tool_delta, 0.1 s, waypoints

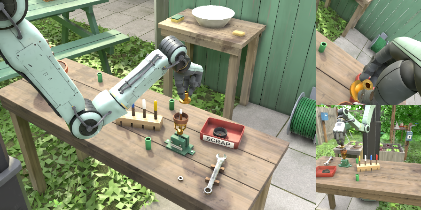R 96 674 1073, 1 100 1, 56 -2 83, 15, tips 19 37 148, 31 71 150, 8 72 150, -14 51 67. Camera 911, -1 56 83, 100 1 0

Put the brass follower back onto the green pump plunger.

R484466481502500500485t502518495i498491497m499492497r500500500
